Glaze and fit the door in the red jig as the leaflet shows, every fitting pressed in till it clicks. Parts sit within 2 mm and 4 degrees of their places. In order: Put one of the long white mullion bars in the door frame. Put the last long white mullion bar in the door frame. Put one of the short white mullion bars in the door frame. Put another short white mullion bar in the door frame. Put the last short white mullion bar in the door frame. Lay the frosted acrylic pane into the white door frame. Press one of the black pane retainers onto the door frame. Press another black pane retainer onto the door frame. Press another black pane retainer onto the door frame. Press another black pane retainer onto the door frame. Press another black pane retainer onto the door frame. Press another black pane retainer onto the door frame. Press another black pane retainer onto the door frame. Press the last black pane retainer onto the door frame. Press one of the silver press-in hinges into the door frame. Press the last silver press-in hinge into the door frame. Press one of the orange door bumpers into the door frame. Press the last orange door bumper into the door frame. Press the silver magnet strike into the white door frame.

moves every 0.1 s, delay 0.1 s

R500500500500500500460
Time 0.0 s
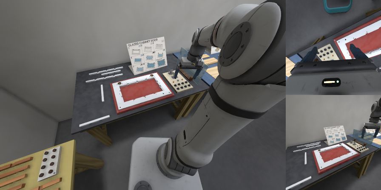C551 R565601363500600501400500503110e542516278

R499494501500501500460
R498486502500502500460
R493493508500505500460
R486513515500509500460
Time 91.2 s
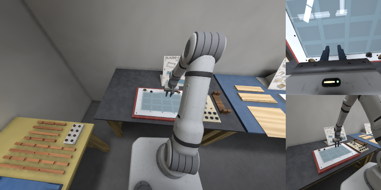C551 R562669378500600500400500509026e551537322

R547500476
R547501476
R547501476
R547501475
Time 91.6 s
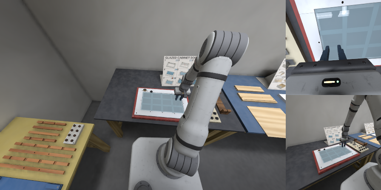C551 R581670368500600500400500509026e562536317

R547500475
R547500475
R547501476
R546501476
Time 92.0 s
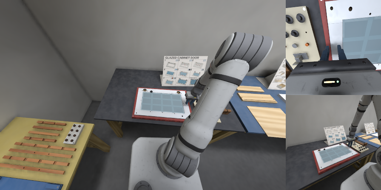C551 R601670358500600500400500509026e573537312

R546501476
R545501477500500500500
R541501479
R533502483
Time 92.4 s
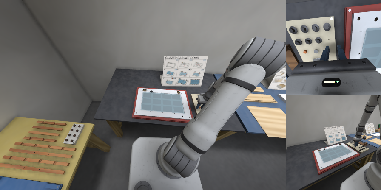C551 R620670348499600500400499509026e583539306

R523504488
R514505493
hold
hold
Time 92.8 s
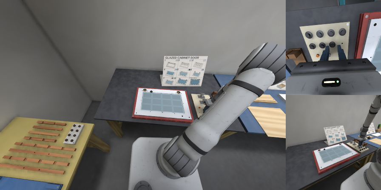C551 R629672343500600500400500509026e587540305

hold
R500507500500500500497
R500513499500500500494
R500514499
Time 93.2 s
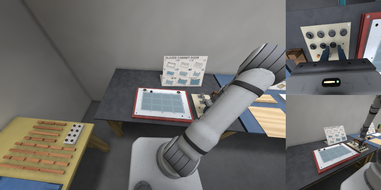C551 R629674343500600500400500509024e588542306

R500509500
R500504500
hold
hold
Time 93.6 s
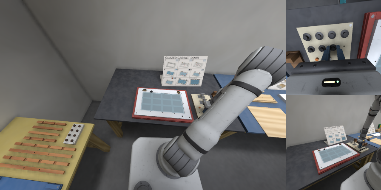C551 R629677343500600500400500509020e589543307

R500500500500500500479
hold
hold
hold
hold
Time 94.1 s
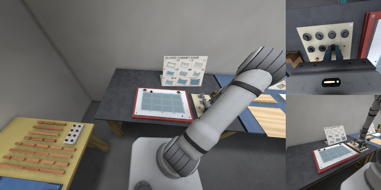C551 R629677343500600500400500509011e589543307

hold
R500494500
R499483500
R492476505
R479477514
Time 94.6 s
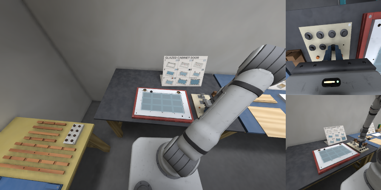C551 R628671344500600500400500509011e586540306

R466485522
R458494527
R455499529
R455501530
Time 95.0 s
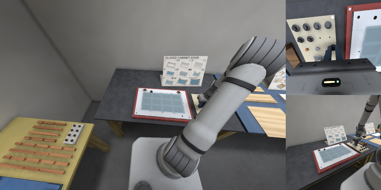C551 R612668354500600500400500509011e576537309

R455501530
R454501529500500500500
R454501529
R454501529
